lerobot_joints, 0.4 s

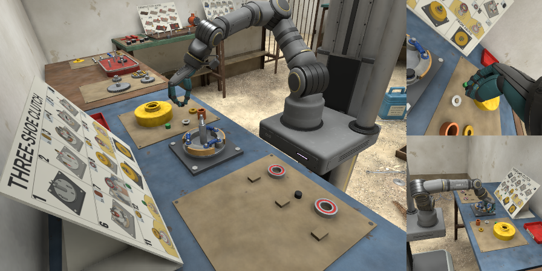R joints 104 46 106 115 -67 53 39, 459 -149 93, 0 -1 -100, 96 -28 0, 7, tips 13 30 104, 21 50 105, 5 49 105. Torso joints 368. Base. Camera 731 495 405, -39 -75 -54, -86 51 -8
{"j1.pos": 104.4, "j2.pos": 45.9, "j3.pos": 105.6, "j4.pos": 115.0, "j5.pos": -66.9, "j6.pos": 52.7, "j7.pos": 39.1, "grip.pos": 9, "thumb_x.pos": 12.6, "thumb_y.pos": 29.8, "thumb_z.pos": 104.3, "index_x.pos": 20.7, "index_y.pos": 49.8, "index_z.pos": 105.4, "middle_x.pos": 4.7, "middle_y.pos": 48.9, "middle_z.pos": 105.1, "t1.pos": 367.7, "forward.pos": 0.0, "left.pos": 0.0, "turn_left.pos": 0.0}

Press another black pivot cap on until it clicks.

{"j1.pos": 87.7, "j2.pos": 34.7, "j3.pos": 102.2, "j4.pos": 109.6, "j5.pos": -63.1, "j6.pos": 54.2, "j7.pos": 51.7, "grip.pos": 0, "thumb_x.pos": 13.5, "thumb_y.pos": 40.4, "thumb_z.pos": 100.7, "index_x.pos": 19.2, "index_y.pos": 44.2, "index_z.pos": 103.4, "middle_x.pos": 5.0, "middle_y.pos": 45.0, "middle_z.pos": 103.5, "t1.pos": 367.9, "forward.pos": 0.0, "left.pos": 0.0, "turn_left.pos": 0.0}
